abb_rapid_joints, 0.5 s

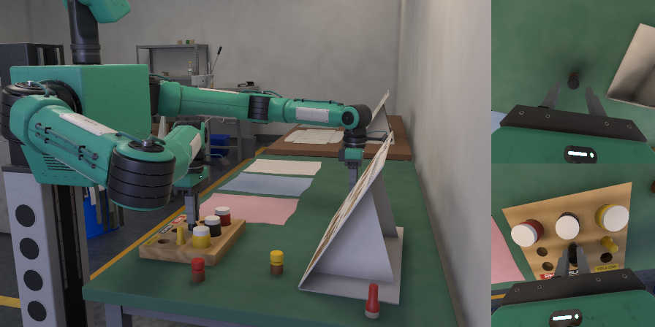R joints 78 27 -92 131 -103 92 -76, 361 -53 867, 0 0 -100, 0 -100 0, 15. L joints 80 36 -80 68 81 -90 31, 731 296 877, 0 0 -100, -1 -100 0, 51. Torso joints 585. Base. Camera 803 -1066 1250, -28 94 -22, 96 28 -2
T_ROB_R: MoveAbsJ [78.3,27.3,-91.7,131.5,-102.8,91.9,-75.8], vmax, fine, tool0;
T_ROB_R: g_MoveTo 14.7;
T_ROB_L: MoveAbsJ [80.0,36.1,-80.4,67.9,81.0,-90.2,30.6], vmax, fine, tool0;
T_ROB_L: g_MoveTo 50.6;
Set_torso [585.0];
Set_base [0.0,0.0,0.0];

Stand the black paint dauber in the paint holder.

T_ROB_R: MoveAbsJ [77.1,27.3,-92.9,131.0,-104.7,91.2,-76.1], vmax, fine, tool0;
T_ROB_R: g_MoveTo 9.9;
T_ROB_L: g_MoveTo 60.6;
Set_base [0.0,-0.1,0.0];
